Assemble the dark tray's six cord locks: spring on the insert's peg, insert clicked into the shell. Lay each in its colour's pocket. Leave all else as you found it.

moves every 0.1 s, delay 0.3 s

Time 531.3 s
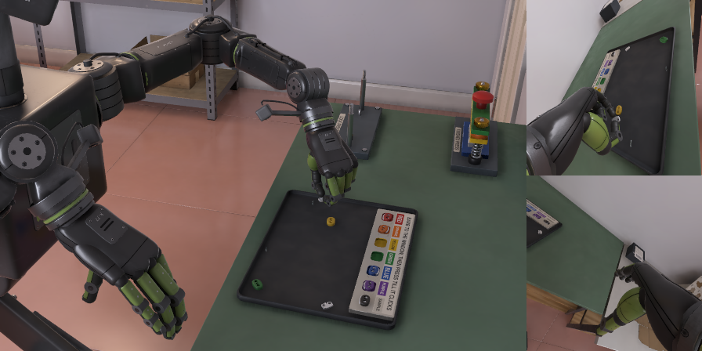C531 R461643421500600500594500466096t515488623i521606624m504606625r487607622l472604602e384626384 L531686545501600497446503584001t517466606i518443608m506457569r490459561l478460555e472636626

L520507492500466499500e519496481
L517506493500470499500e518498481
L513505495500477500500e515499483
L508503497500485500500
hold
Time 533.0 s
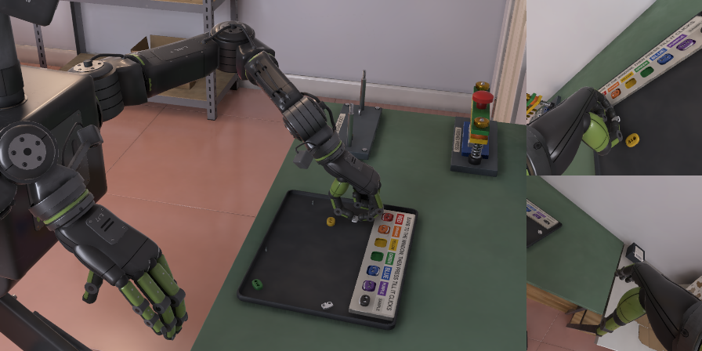C531 R461643421500600500594500466096t515488623i521606624m504606625r487607622l472604602e384626384 L544694540502600498403503525001t517466606i518443608m506457569r490459561l478460555e483636614

hold
hold
Lt500499500i500502499
Lt500501500i500501500
Lt500502500i500498500
Lt500505500i499495500
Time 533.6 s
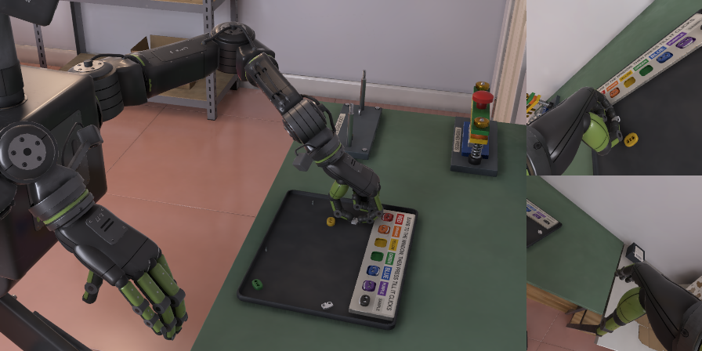C531 R461643421500600500594500466096t515488623i521606624m504606625r487607622l472604602e384626384 L544694540502600498403503525001t517465606i518443608m506457569r490459561l478460555e483636614

Lt500503500i499493500m500500501r500500501l500500501
Lm500500502r500500502l500501502
hold
Li499496500m500500502r500500502
Lm500500502r500501501l500500501
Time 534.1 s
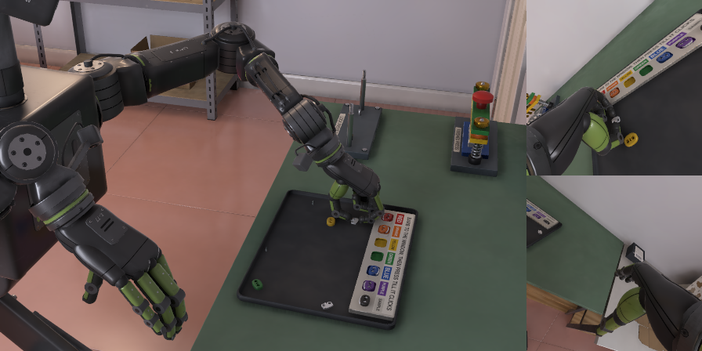C531 R461643421500600500594500466096t515488623i521606624m504606625r487607622l472604602e384626384 L543694540502600498403503525007t517470606i518439607m507457569r490459562l478460556e483636614

Li499497501
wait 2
L500499501
L500497501
L500493500i500498501
L500490500500501500500t500502500i500498500m500500501r500500501l501500501
L500492500500506500500i500499500r500500502
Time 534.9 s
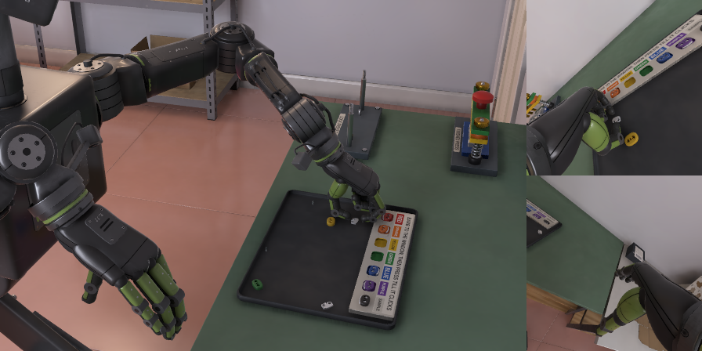C531 R461643421500600500594500466096t515488623i521606624m504606625r487607622l472604602e384626384 L543694540502600498403503525008t517469606i517436608m507457572r490460564l478460558e483636615

L500496500500513500500i500500499m500500502
L500497499500522499500t500500501l500500501
L500497500500529499500
L501497500500532500500
L501498500500533500500
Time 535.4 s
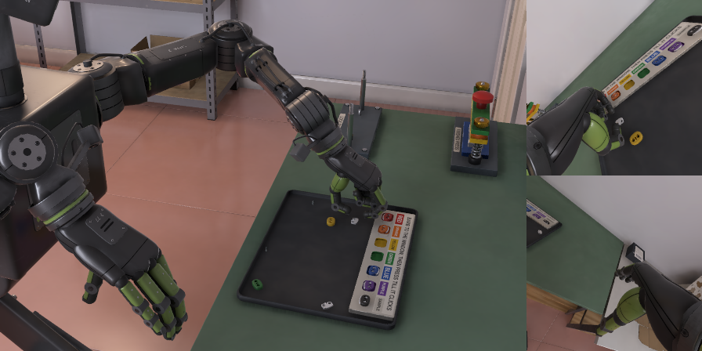C531 R461643421500600500594500466096t515488623i521606624m504606625r487607622l472604602e384626384 L544691540502600498410503543011t517471606i518435608m507457574r491460566l479460559e482636617

L501498500500533499500e502500497
L500498499500533499500
L500498499500533499500
L500499498500533500500
L500499499501533500500
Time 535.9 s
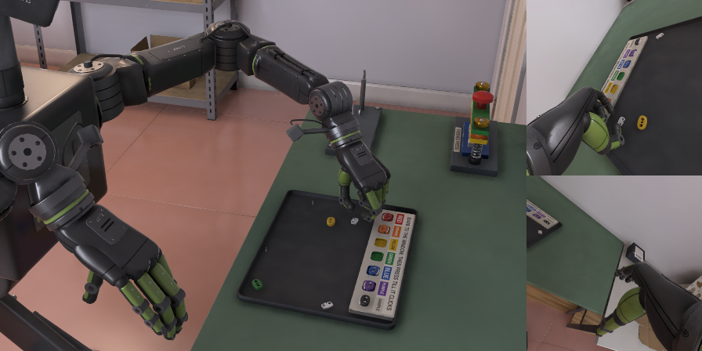C531 R461643421500600500594500466096t515488623i521606624m504606625r487607622l472604602e385627384 L544690539501600497450504586010t517471607i518435607m507457574r490460566l479461559e482637617

L500499499501533500500
L500499499500533500500
L500499498500532500500e518502470
L500499499500526499500
L500499500500518499500
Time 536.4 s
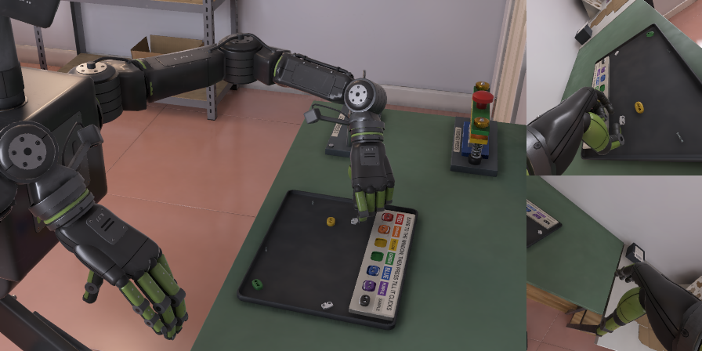C531 R461643421500600500594500466096t515488623i521606624m504606625r487607622l472604602e385627384 L544690539499600496509504600010t517471607i518435607m507457574r490460566l479461559e489641606

L499500501501509500500
hold
hold
hold
hold
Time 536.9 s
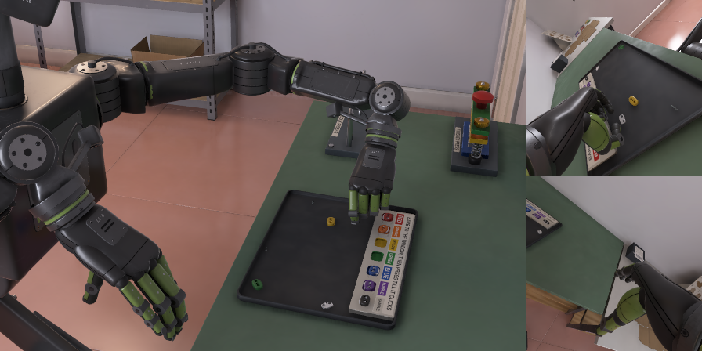C531 R461643421500600500594500466096t515488623i521606624m504606625r487607622l472604602e384626384 L545690538499600496537504593010t517471607i518435607m507457574r490460566l479461559e494641598

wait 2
L495504501500499500500
L491508502500498500500
L493508502
L497505502
L499504500
L499503500
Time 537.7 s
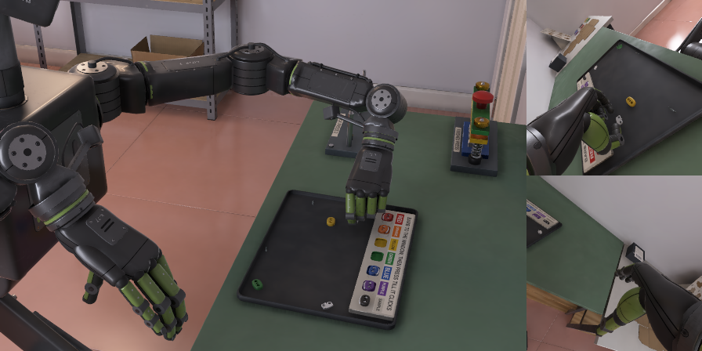C531 R461643421500600500594500466096t515488623i521606624m504606625r487607622l472604602e384626384 L543692539499600497535503594010t517471607i518435607m507457574r490460566l479461559e492642600

hold
hold
hold
hold
hold
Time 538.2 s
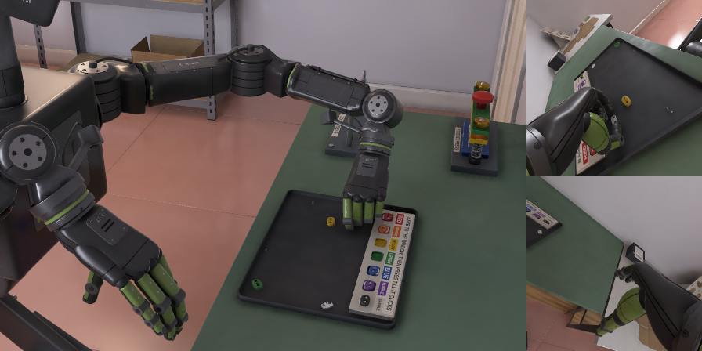C531 R461643421500600500594500466096t515488623i521606624m504606625r487607622l472604602e384626384 L542694539499600497535503594010t517471607i518435607m507457574r490460566l479461559e492643600

hold
hold
L499497500
L500496500
L500498500
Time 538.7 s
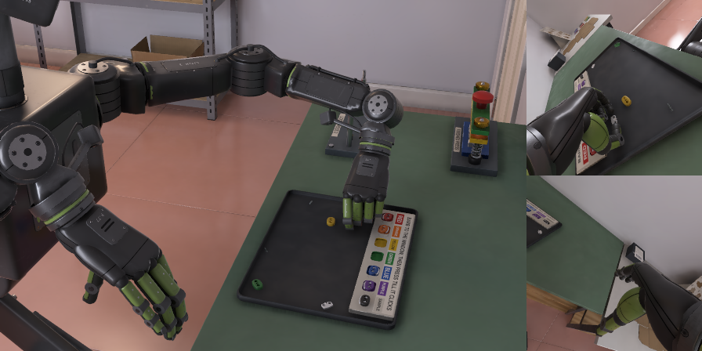C531 R461643421500600500594500466096t515488623i521606624m504606625r487607622l472604602e384626384 L542694539499600497535504594010t517471607i518435607m507457574r490460566l479461559e492643600

L499500500
hold
L499500501
hold
hold
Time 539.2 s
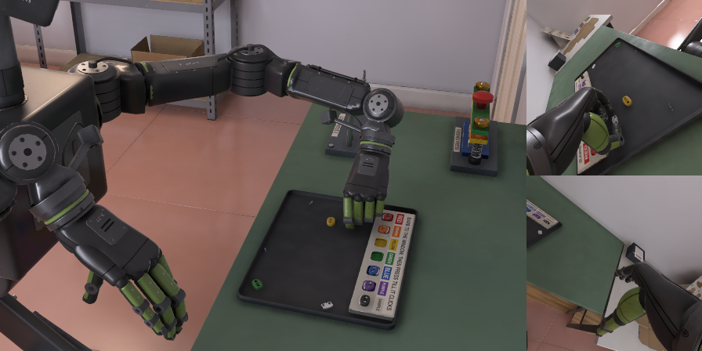C531 R461643421500600500594500466096t515488623i521606624m504606625r487607622l472604602e384626384 L542694539499600497535504594010t517471607i518435607m507457574r490460566l479461559e492643600

hold
hold
hold
hold
hold
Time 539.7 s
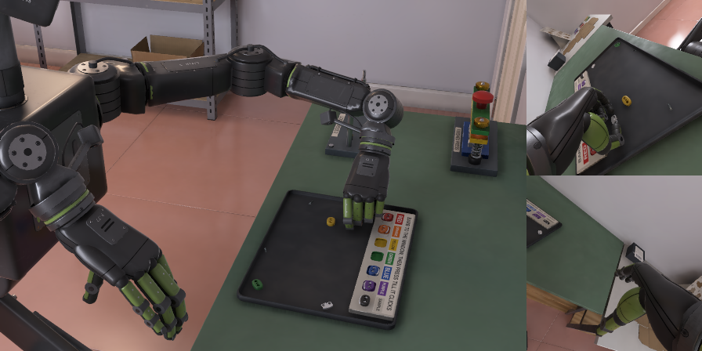C531 R461643421500600500594500466096t515488623i521606624m504606625r487607622l472604602e384626384 L542694539499600497535504594010t517471607i518435607m507457574r490460566l479461559e492643600

hold
hold
hold
hold
hold
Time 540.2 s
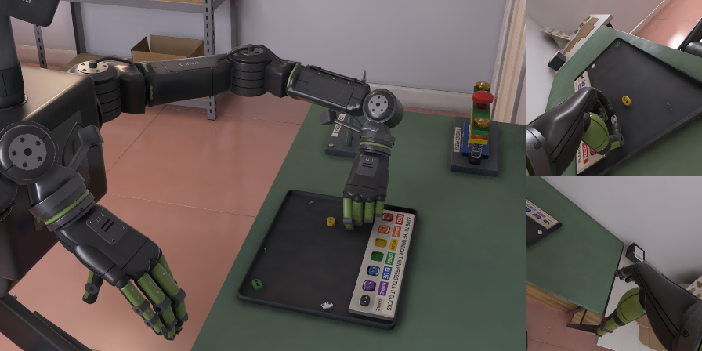C531 R461643421500600500594500466096t515488623i521606624m504606625r487607622l472604602e384626384 L542694539499600497535504594010t517471607i518435607m507457574r490460566l479461559e492643600

hold
hold
hold
hold
hold
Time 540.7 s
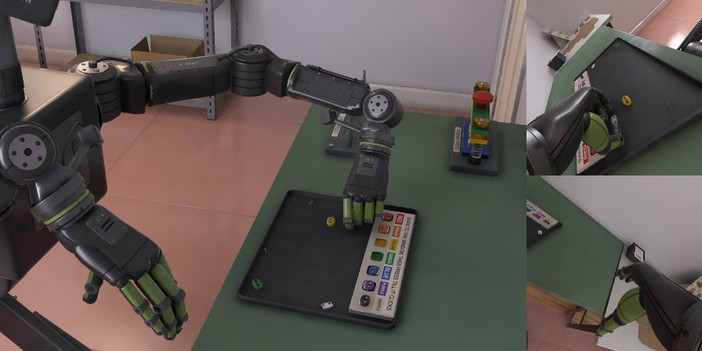C531 R461643421500600500594500466096t515488623i521606624m504606625r487607622l472604602e384626384 L542694539499600497535504594010t517471607i518435607m507457574r490460566l479461559e492643600

hold
hold
hold
Lt500495500i500505501
hold
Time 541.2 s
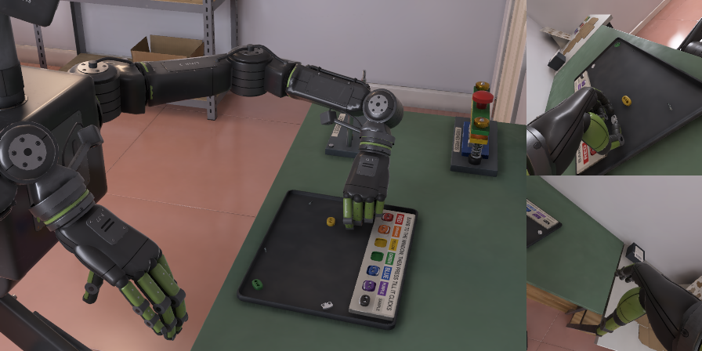C531 R461643421500600500594500466096t515488623i521606624m504606625r487607622l472604602e384626384 L542694539499600497535504594010t517471607i518435607m507457574r490460566l479461559e492643600

Li501505500
Li501506500
Lt500501498i500503498
Lt501499498i501505497m500500497r500500498l500500498
Lt501497497r500500497
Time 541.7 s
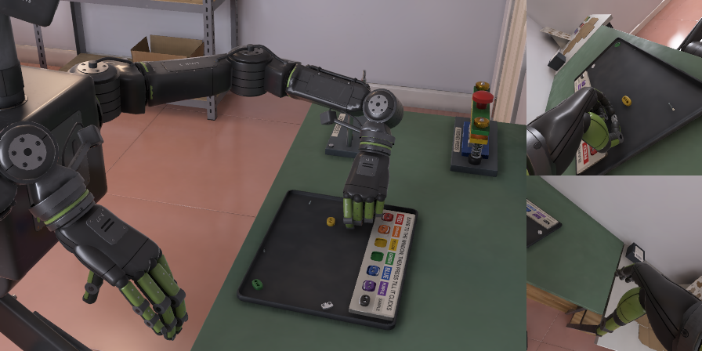C531 R461643421500600500594500466096t515488623i521606624m504606625r487607622l472604602e384626384 L542694539499600497535504594005t517467607i518438609m507457574r490460566l479461559e492643600

Lt501494498i501504498m500500497l501500497
Lt500495498i501505498m500500497r499500497
Lm500500497r499500497l501499498
Lm500500497l500500498
Lm500500497r500500497l500500498
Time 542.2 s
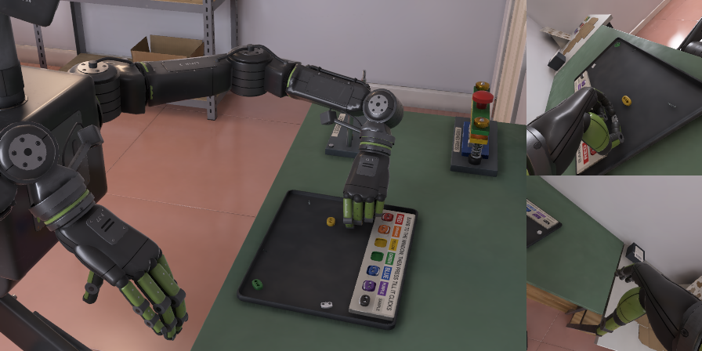C531 R461643421500600500594500466096t515488623i521606624m504606625r487607622l472604602e384626384 L542694539499600497535504594005t518468606i518440608m507457570r490460563l479461556e492643600

hold
Lm500500497r500499497l500499498
hold
hold
Lm500499498r500499498l500499498
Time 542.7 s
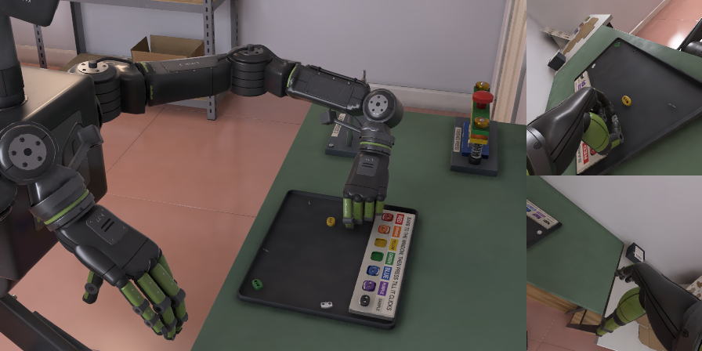C531 R461643421500600500594500466096t515488623i521606624m504606625r487607622l472604602e384626384 L542694539499600497535503594005t518468607i519440608m507457566r490460559l479460554e492643600

hold
L499499500500498500500
L500498500499493500500m500499499r500498499
L503497499499491500500
L507497498500494500500
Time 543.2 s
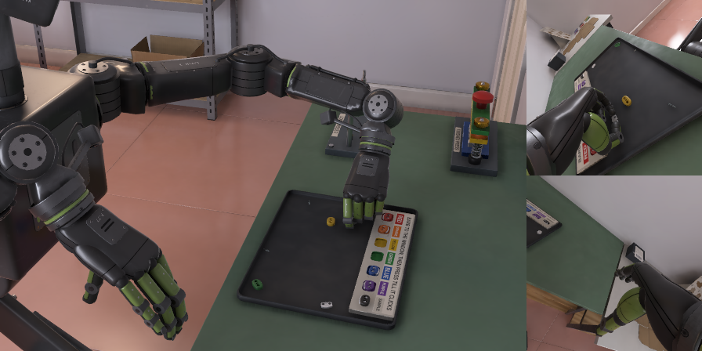C531 R461643421500600500594500466096t515488623i521606624m504606625r487607622l472604602e384626384 L542694539499600497534503594005t518468607i519440608m507456563r490458556l478458551e492643601

L510497497
L512498496
L511499497
L507500498
L503500499500500499500
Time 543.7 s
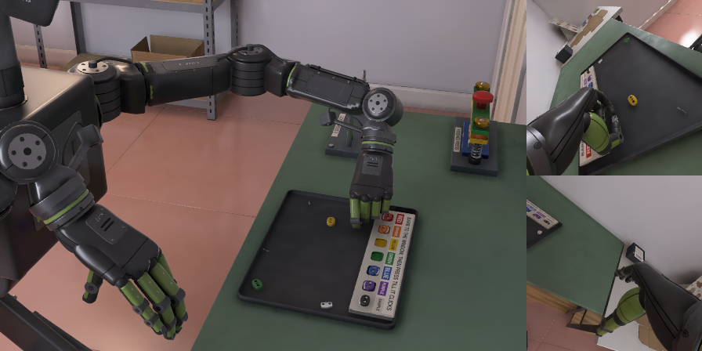C531 R461643421500600500594500466096t515488623i521606624m504606625r487607622l472604602e384626384 L547693537499600496525504597006t518468607i519440608m507455563r490457556l478458551e493643598

L501499500
L501499500
hold
hold
hold
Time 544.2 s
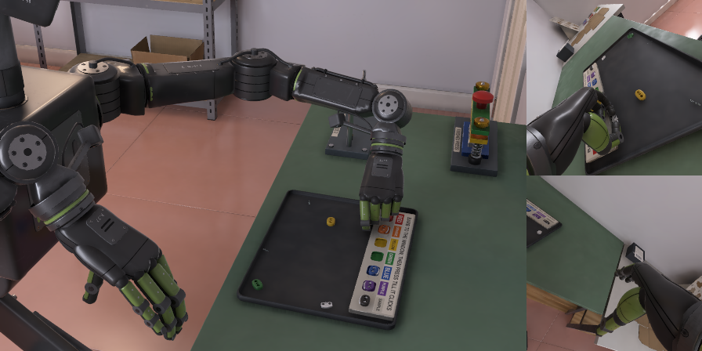C531 R461643421500600500594500466096t515488623i521606624m504606625r487607622l472604602e384626384 L549694537499600496525504597006t518468607i519440608m507455563r490457556l478458551e494644595

hold
hold
hold
hold
Lt500497498i500503498
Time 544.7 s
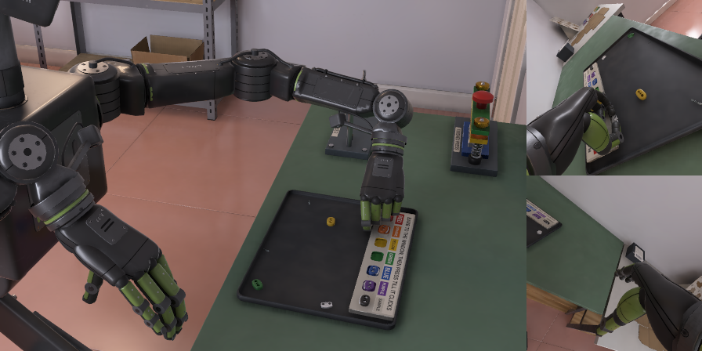C531 R461643421500600500594500466096t515488623i521606624m504606625r487607622l472604602e384626384 L549694537499600496525504597006t518468607i519440608m507455563r490457556l478458551e494644595

Lt500499500i500501500
Lt500502500i500498500
Lt500504500i500497500
Lt500503500i500496500m500500501
Lt500501500m500501505r500501502l500501501
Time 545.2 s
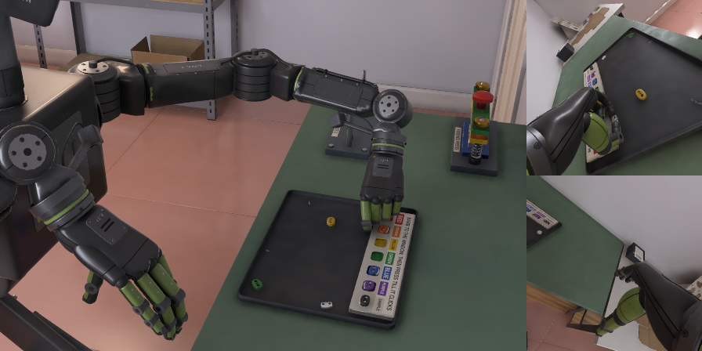C531 R461643421500600500594500466096t515488623i521606624m504606625r487607622l472604602e384626384 L549694537499600496525504597006t518468607i518439608m507455563r490457556l478458551e494644595

Lm500501506r500502506l501502505
Li499500500m500500506r500502504l501501504
Lm500500506r500502507l501502504
Lm500501505l501502503
Lm500501504r500501505
